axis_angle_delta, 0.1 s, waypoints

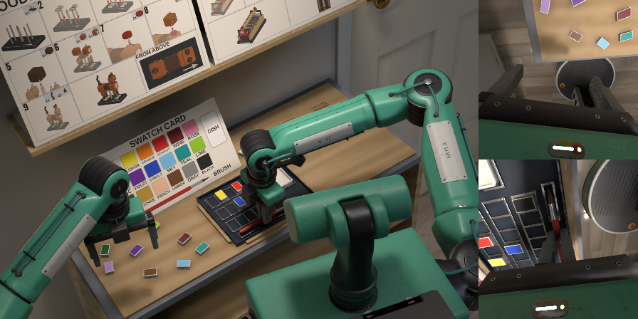R 491 15 38, -1 0 -100, -97 -25 1, 9. L 402 341 167, 0 0 -100, 0 -100 0, 110. Base. Camera -605 333 1331, 70 -17 -70, -32 -95 -8

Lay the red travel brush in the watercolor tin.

right position: 0.1 0.0 0.0; rotation: 0.63 -0.24 -0.74 0.3; gripper: 0.7
left position: 0.0 0.0 0.0; rotation: 0.54 -0.84 -0.02 0.2
base: 0.0 0.0 0.0
